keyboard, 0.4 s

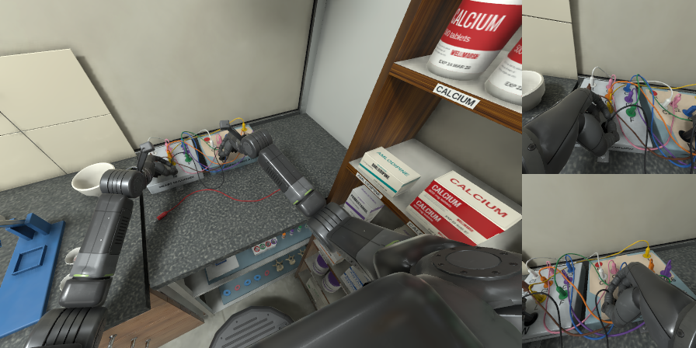R -156 498 564, -69 72 1, 0 -2 100, 0, tips 19 40 105, 20 49 106, 7 45 63, -10 43 56, -22 42 51. L -310 506 490, 48 72 50, 71 2 -71, 2, tips 21 -34 107, 19 -56 108, 7 -45 63, -10 -42 56, -22 -42 51. Base. Camera 572, 0 74 67, 100 0 0

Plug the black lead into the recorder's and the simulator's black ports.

L> a2 r8 x2
